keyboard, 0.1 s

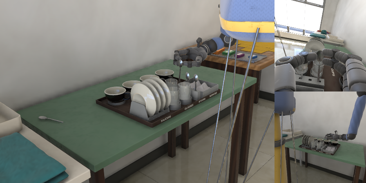R 188 446 1476, -71 11 -70, -71 -13 69, 13, tips 0 -20 158, 15 14 160, -15 17 160. Base. Camera 618, -2 37 93, 100 5 0

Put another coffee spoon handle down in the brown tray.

> a1 f1 s1 k2 l1 x13
